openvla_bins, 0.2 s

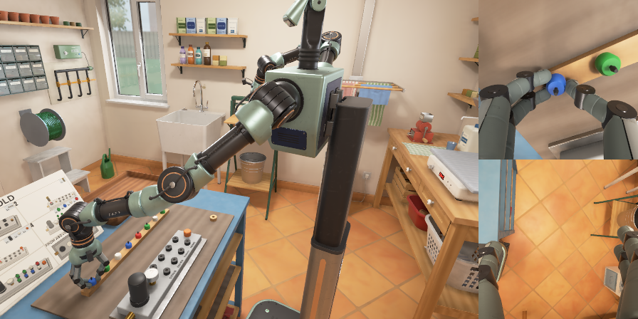R 53 -277 1427, -31 69 65, 16 -64 76, 126, tips 0 -75 146, 12 74 147, -12 74 147. L -466 380 870, -3 92 39, 70 -26 67, 14, tips 0 16 145, 12 -16 146, -12 -15 146. Base. Camera 745, 3 -92 -39

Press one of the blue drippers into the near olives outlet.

128 128 128 128 128 128 255 128 128 128 128 128 128 128 128 128 129 124 126 128 128 128 0 128 128 128 128 128 128 128 129 128 128 128 128
